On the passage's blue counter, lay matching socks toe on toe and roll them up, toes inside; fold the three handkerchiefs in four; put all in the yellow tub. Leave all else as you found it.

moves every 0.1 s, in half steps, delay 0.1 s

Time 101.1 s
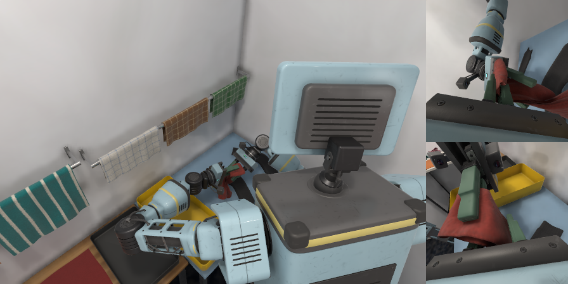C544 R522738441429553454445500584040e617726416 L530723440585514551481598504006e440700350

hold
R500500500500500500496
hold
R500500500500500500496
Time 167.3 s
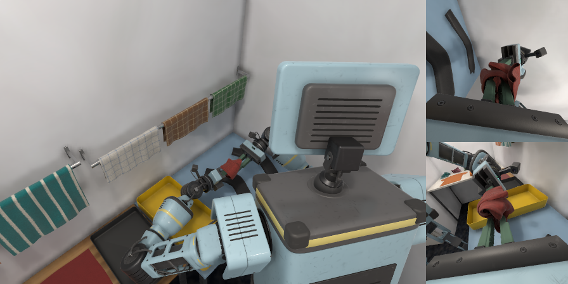C544 R528722439426537444439500580013e619726417 L524722436576515563536409478008e446716333

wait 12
L499500498
L497500497
R499500498500500500497 L497500497
R500500500 L496498495
R500500500500502500497 L494498496e502502493
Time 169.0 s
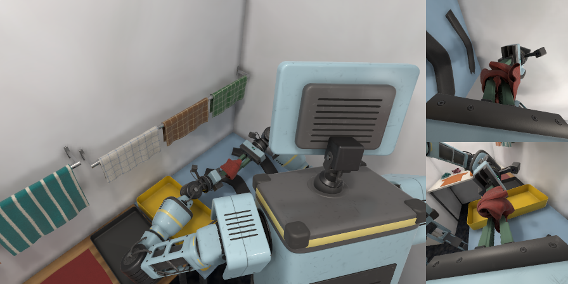C544 R528722439426537444439500579012e619726417 L523722436576515564537409478008e446715332

L495498497e506508492
L497500497e508510491
R501500502 L496500495e508508491
L494500496e503504490
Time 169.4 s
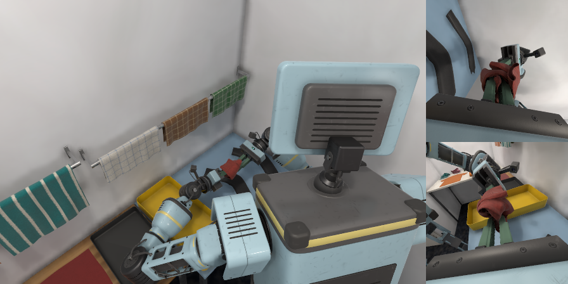C544 R528722439426537444440500580011e619726416 L522722435576515563536409478008e447716331

L495498497e500500494
L494498496e498498494
Le498498494
hold
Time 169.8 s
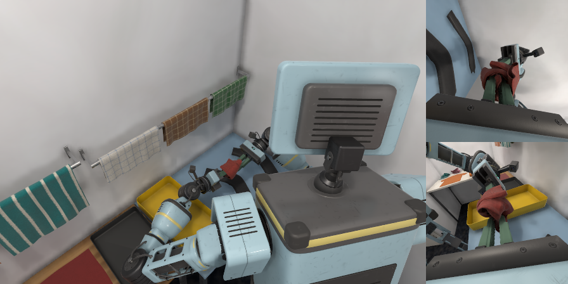C544 R528722439426537444440500580011e619726417 L521721434576515563537409478008e447717329

hold
R500500500
hold
L499500498500500500497
hold
